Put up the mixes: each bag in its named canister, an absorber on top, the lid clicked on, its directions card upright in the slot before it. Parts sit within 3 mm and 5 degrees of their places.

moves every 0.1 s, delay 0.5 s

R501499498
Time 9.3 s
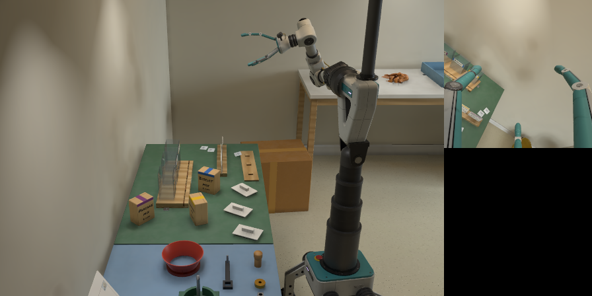C525 R530652846405532506499477597175t500404700i583548700m417548700e629693893

hold
R500499499
R499499499498500500500
R497499499497500500500e499509497
R495500498495500500500e495510496
R493500498494501500500e492511496
R491501497492501500500e491511496
R489500497491501500500e489512496
R488501496490500499500e486513495
R486501496489500499500e483513494
R484501494488500499500e481513494
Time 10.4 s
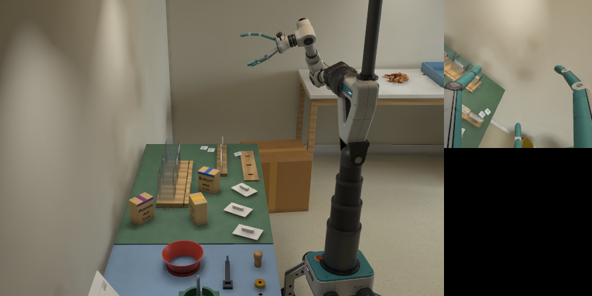C525 R529652846405532505499481598175t500404700i583548700m417548700e628694893

R482501493487501499500e479512494
R480500491487501499500e476511493
R478500489487500498500e474510493
R476501486487499498500e472509491
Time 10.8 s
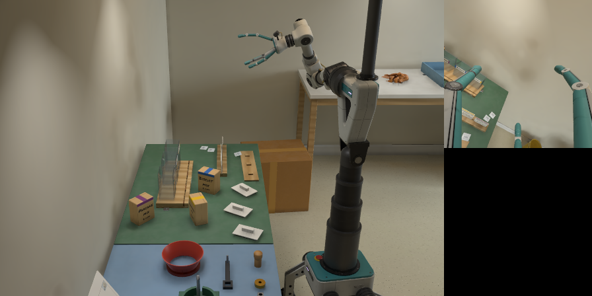C525 R525653846406533503500491600175t500404700i583548700m417548700e623696892

R474503480490495497500e470509490
R472505470495489496500e469508490
R470508459502482495500e466507489
R470511450508476496500e466506488
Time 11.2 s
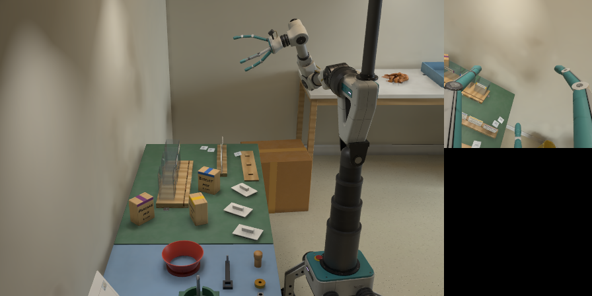C525 R519654844406535499500505600175t500404700i583548700m417548700e615697891

R471512443512471497500e466506487
R473513439513469499500e467505486
R475512438513468500500e467503486
R477512437513469502500e468501486
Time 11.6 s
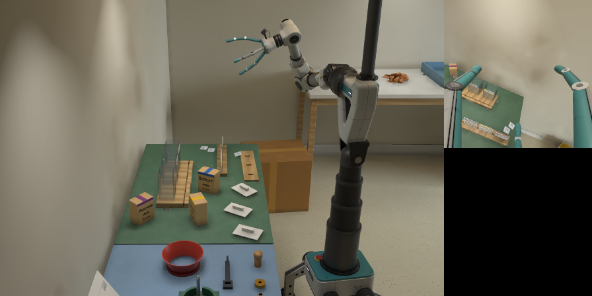C525 R510656835409539487492514599175t500404700i583548700m417548700e606698888

R479511438513469503500
R482511439513470504500e469496486
R483511441512471504500e471493487
R485511443512473505500e473490488
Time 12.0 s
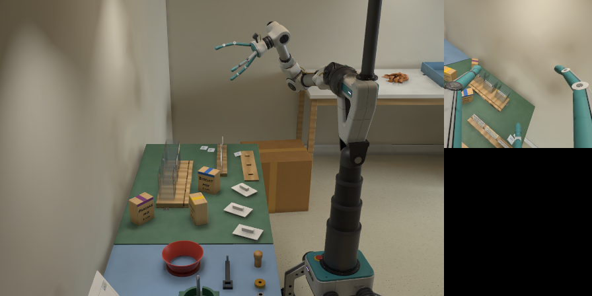C525 R502660819416544468466503594175t500404700i583548700m417548700e595697885

R486511447511474506500e476488489
R487511451511476506500e478486491
R488511455510478506500e481483493
R488511459510480507500e482482493
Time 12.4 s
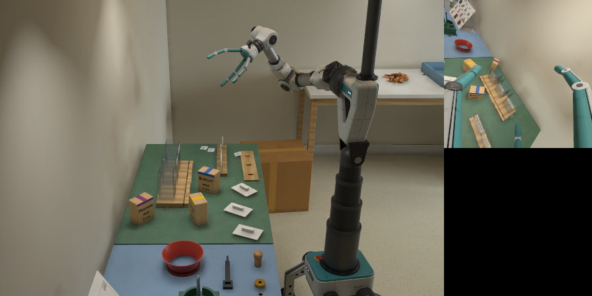C525 R496664798429548449438490577175t500404700i583548700m417548700e584695880

R489512463509481507500e485482494
R490512467509483507500e487482495
R490511471508485506500e488483495
R490511476508487506500e489484495
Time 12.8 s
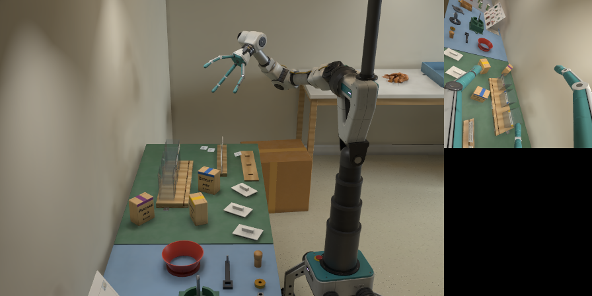C525 R492669781442551437420477555175t500404700i583548700m417548700e575690876

R491510479507488506500e491485496
R492509482507489506500e493486497
R493508486506491505500e494488497
R494507488505493504500e496488499
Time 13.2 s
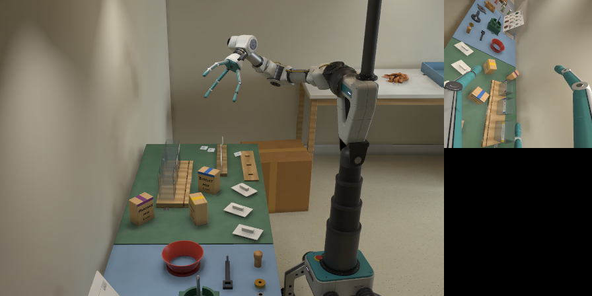C525 R489673769451554432413466535175t500404700i583548700m417548700e570684874

R494506491504495503500e497491499
R496505493503496503500e498493499
R497502495503497502500e499495500
R499501497502498502500e500498500
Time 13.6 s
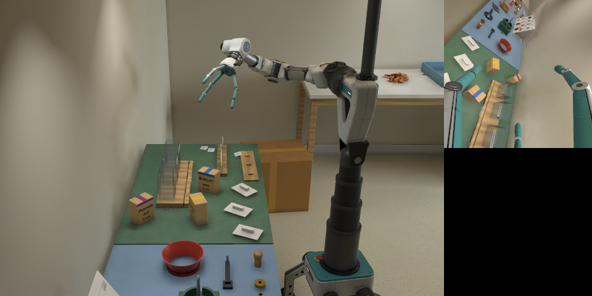C525 R486677762458557430411458519175t500404700i583548700m417548700e566679872

R500500498
hold
hold
hold
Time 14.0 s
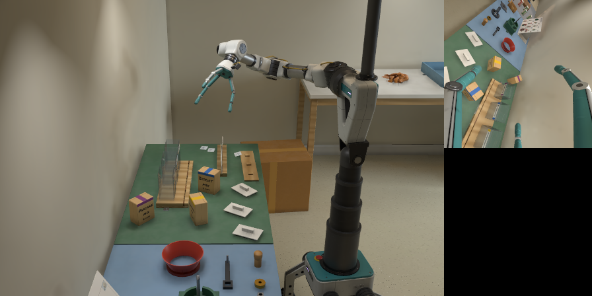C525 R484679760459558430412455513175t500404700i583548700m417548700e565676871

hold
hold
R503498498
R503498497
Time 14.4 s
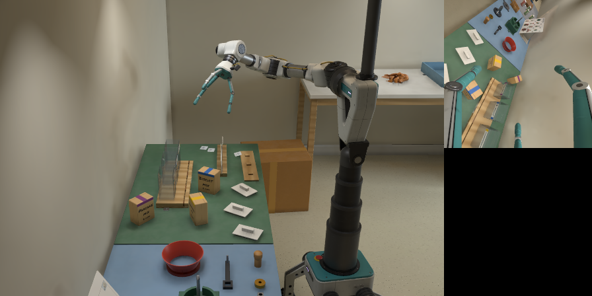C525 R484679760459559430412453512175t500404700i583548700m417548700e565676871

hold
R502498498
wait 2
R502499499
R502503499e501507501
R501509499e500516500
R501517499e499526499
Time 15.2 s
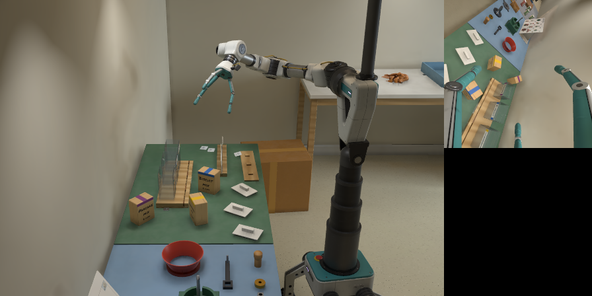C525 R484679760459559430412453512175t500404700i583548700m417548700e564676871

R500525499e498533499
R501531498e499539499
R501533498e499540500
R501533498e499540500
R501531499e498537500
R501530499500500499500e498536500
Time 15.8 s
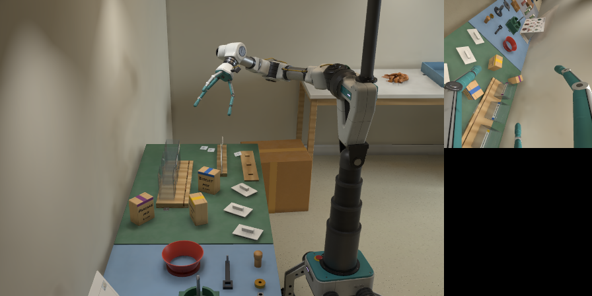C525 R484685760459559430412454512175t500404700i583548700m417548700e564682870

R501528499e498534501
R501527498e497534501
R501529498e497535501
R501529499e497536502
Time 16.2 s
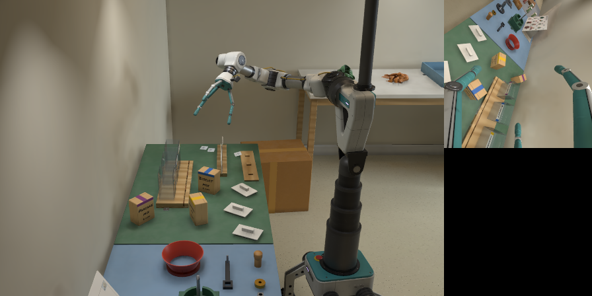C525 R484696760459559430412453512175t500404700i583548700m417548700e563694870

R501531499e497537502
R501530499e497537502
R502528499e496536502
R502528499e496536502
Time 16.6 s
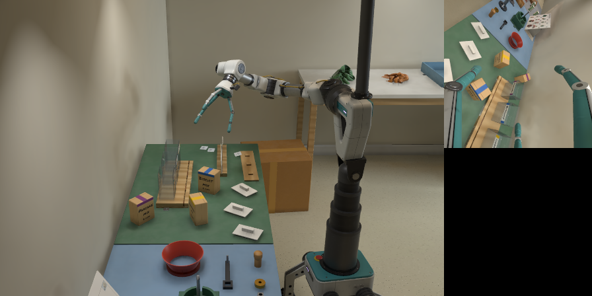C525 R484704760460559430412454512175t500404700i583548700m417548700e562705870

R502526499e495536502
R502523499e494536501
R502517499e494531500
R502509499500500501500e496522500
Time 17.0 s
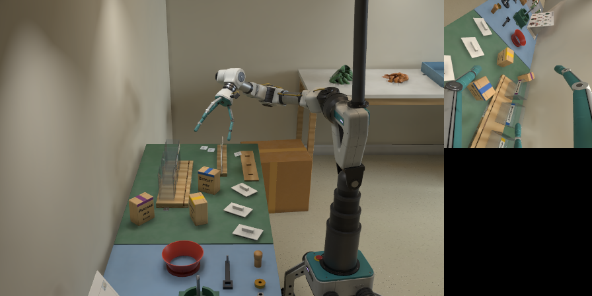C525 R484714760460559430412454512175t500404700i583548700m417548700e560716870

Re498513500
R503500499
hold
hold
